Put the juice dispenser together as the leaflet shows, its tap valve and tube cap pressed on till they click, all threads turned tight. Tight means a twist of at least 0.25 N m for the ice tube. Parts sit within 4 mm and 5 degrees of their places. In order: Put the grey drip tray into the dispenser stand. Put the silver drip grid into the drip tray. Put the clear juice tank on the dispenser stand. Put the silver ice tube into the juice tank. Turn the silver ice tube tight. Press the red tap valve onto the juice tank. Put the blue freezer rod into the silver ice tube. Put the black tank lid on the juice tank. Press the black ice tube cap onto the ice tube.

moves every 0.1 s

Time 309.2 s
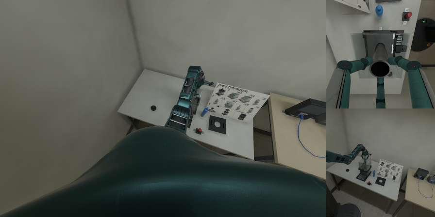C562 R557665379500600500423500436042t500470651i524514651m474515652e520618306

Rm533475477
Rt499528486m533475477
R500499500t499528486m534475476
Ri470483482m533475476
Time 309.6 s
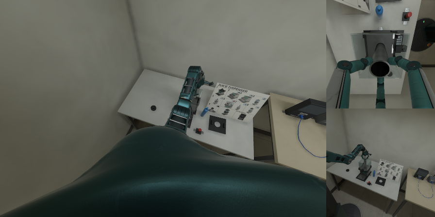C562 R557665379500600500423500436042t500470651i524514652m474515652e520618306

Ri470483482m534475475
Rt499529486i470483482m533475476
Rt499529486i470483482m534475476
Ri470483482m534475476
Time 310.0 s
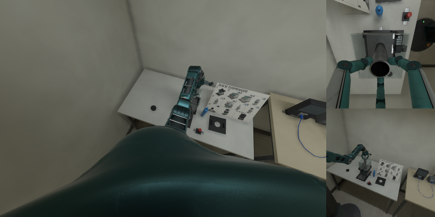C562 R557665379500600500423500436042t500470651i524514652m474515652e520618306

R501500499500509500500t499528486i470483482m534475476
R500500499500525500500t499528486i470483482m533475476
R500500499500537500500t499529485i470483482m533475476
R500500499500541500500t499528486m534474475
